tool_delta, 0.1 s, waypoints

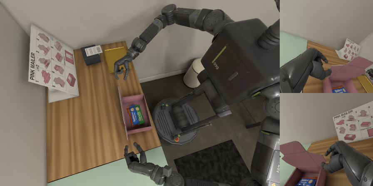R -70 679 423, 2 50 -87, -99 -9 -7, 14, tips 15 27 124, 15 67 125, 7 44 74, -10 40 66, -21 39 59. L -1 669 48, -33 37 87, 94 0 35, 13, tips 15 -27 124, 15 -66 126, 7 -44 75, -10 -40 66, -22 -39 60. Base. Camera 1665, 5 90 43, 100 -6 0

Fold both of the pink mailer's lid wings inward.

R500512492503511507499t500500500i499501500m500500499r500500500l500500500 L501497503500500500501t500500500i500500500m500500500r500500501l501500500 B500500500
